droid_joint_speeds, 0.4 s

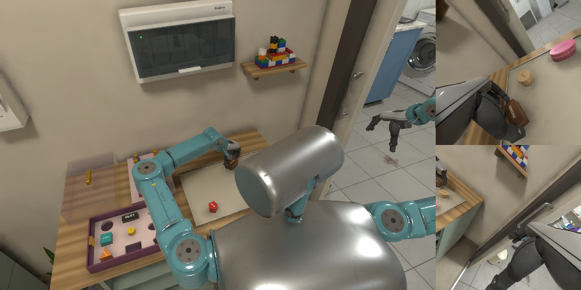R joints 133 96 -73 115 95 -97 20, 398 -463 255, 0 0 -100, 100 0 0, 96, tips 15 -12 123, 21 106 124, 4 106 125. L joints 104 25 -93 86 81 -51 14, 609 22 39, 0 0 -100, -64 77 0, 42, tips 15 -8 124, 15 -86 126, 6 -44 73. Torso joints 177. Base. Camera -146 208 826, 74 -12 -66, -19 -98 -3

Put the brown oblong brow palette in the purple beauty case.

[0.00, 0.00, 0.00, 0.00, 0.00, 0.00, 0.00, 0.00, 0.000, 0.000, 0.000, 0.000, 0.000, 0.000, 0.000, 0.000, 0.000, -0.03, 0.00, -0.01, 0.00, -0.02, 0.02, 0.00, 0.58, 0.000, -0.006, 0.000, 0.000, 0.006, -0.001, 0.000, 0.000, 0.000, 0.000, 0.000, 0.000, 0.000]
